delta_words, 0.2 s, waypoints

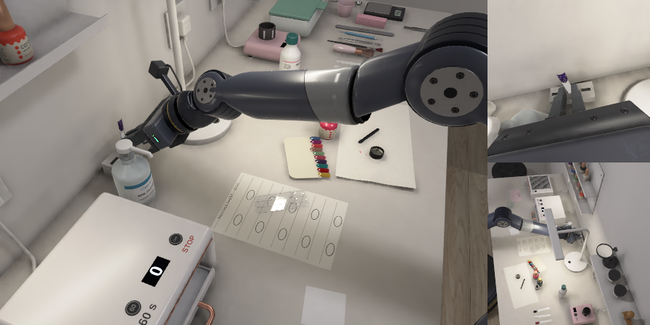R -213 489 560, -80 57 18, 27 6 96, 12. Camera 551, 0 70 71, 100 0 0

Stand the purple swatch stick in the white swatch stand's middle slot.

R down 1 close 1
